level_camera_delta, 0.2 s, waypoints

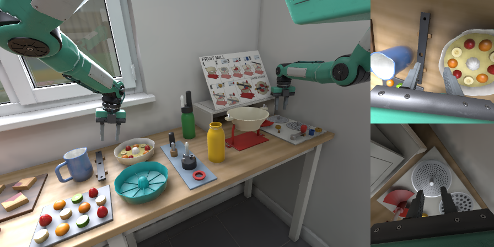R 520 355 968, 0 100 0, 100 0 -9, 34. L -349 319 667, -24 96 -13, 86 28 43, 46. Base. Camera 440, -3 39 92, 100 8 0

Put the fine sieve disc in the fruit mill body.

R500500500500500500500 L462516506500498503500 B500500500
